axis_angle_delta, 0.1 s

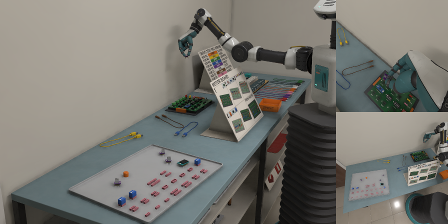R 469 -645 321, 6 45 -89, 88 -45 -17, 1, tips 16 36 124, 16 58 125, 7 45 63, -10 43 56, -22 41 51. Base. Camera 1326 1408 722, -33 -89 -31, -94 34 0

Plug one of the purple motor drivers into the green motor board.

position: 0.0 0.1 0.0; gripper: 0.0; thumb: 0.2 1.4 -0.4; index: 0.2 -1.2 -0.5; middle: 0.0 0.0 0.1; ring: 0.0 0.0 0.0; little: 0.0 0.0 0.0
base: -2.4 -1.5 -1.5
